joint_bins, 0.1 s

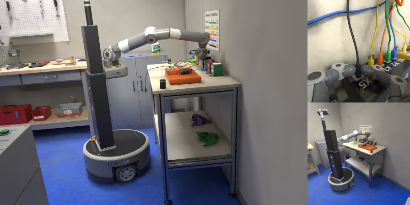R joints 49 67 45 47 -35 96 -120, 734 -249 900, 18 55 -82, 34 74 57, 9, tips 0 -19 157, 30 123 159, 0 14 160, -30 123 158. Torso joints 661. Base. Camera -406 -2128 1274, 33 89 -30, 93 -37 -8

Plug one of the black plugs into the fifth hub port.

128 127 128 127 128 130 127 26 128 127 128 128 128 128 128 129 128 128 128 128 128 128 128 128
